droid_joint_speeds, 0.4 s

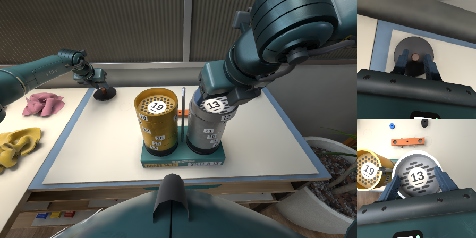R joints 118 41 -93 134 -94 82 82, 383 -98 255, 50 10 -86, 20 -98 0, 76. L joints 84 32 -97 43 -93 50 14, 720 336 62, 50 -1 -87, 0 -100 1, 36. Torso joints 313. Base. Head -2 47. Camera 109 -3 480, 68 -2 -73, -3 -100 0

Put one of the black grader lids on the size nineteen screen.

[-0.09, -0.05, -0.06, -0.09, -0.12, -0.05, -0.03, 0.27, -0.09, -0.05, 0.01, -0.10, 0.01, -0.08, -0.05, 0.91, 0.000, 0.000, 0.000, 0.000, 0.00, 0.00]
